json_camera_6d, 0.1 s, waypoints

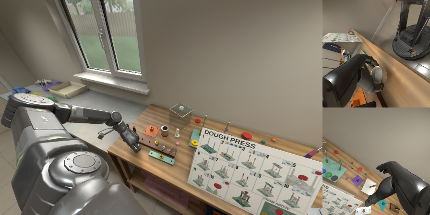R 517 -35 288, 1 81 59, 42 -54 73, 96, tips 15 -12 123, 21 106 124, 4 106 125, -13 107 122, -28 104 102. L -172 248 680, 15 69 71, -75 -39 54, 52, tips 15 -13 124, 24 -79 125, 6 -80 125, -10 -41 58, -21 -40 52. Base. Head 40 36. Camera 643, 0 -80 -59
{"right": {"position": [0.517, -0.035, 0.288], "rotation": [-0.909, -0.242, 0.340, 0.418, -0.541, 0.730], "gripper": 0.096, "thumb": [0.015, -0.012, 0.123], "index": [0.021, 0.106, 0.124], "middle": [0.004, 0.106, 0.125], "ring": [-0.013, 0.107, 0.122], "little": [-0.028, 0.104, 0.102]}, "left": {"position": [-0.172, 0.248, 0.680], "rotation": [-0.647, 0.611, -0.456, -0.748, -0.391, 0.536], "gripper": 0.052, "thumb": [0.015, -0.013, 0.124], "index": [0.024, -0.079, 0.125], "middle": [0.006, -0.080, 0.125], "ring": [-0.010, -0.041, 0.058], "little": [-0.021, -0.040, 0.052]}, "base": [0.000, 0.000, 0.000], "head": [0.697, 0.630]}

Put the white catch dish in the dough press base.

{"right": {"position": [0.517, -0.034, 0.288], "rotation": [-0.907, -0.247, 0.342, 0.422, -0.536, 0.731], "gripper": 0.096, "thumb": [0.015, -0.012, 0.123], "index": [0.021, 0.106, 0.124], "middle": [0.004, 0.106, 0.125], "ring": [-0.013, 0.107, 0.122], "little": [-0.028, 0.104, 0.102]}, "left": {"position": [-0.132, 0.214, 0.642], "rotation": [-0.467, 0.686, -0.559, -0.878, -0.282, 0.388], "gripper": 0.037, "thumb": [0.016, -0.030, 0.121], "index": [0.023, -0.069, 0.124], "middle": [0.006, -0.072, 0.123], "ring": [-0.010, -0.042, 0.056], "little": [-0.021, -0.040, 0.052]}, "base": [0.000, 0.001, 0.000], "head": [0.696, 0.629]}
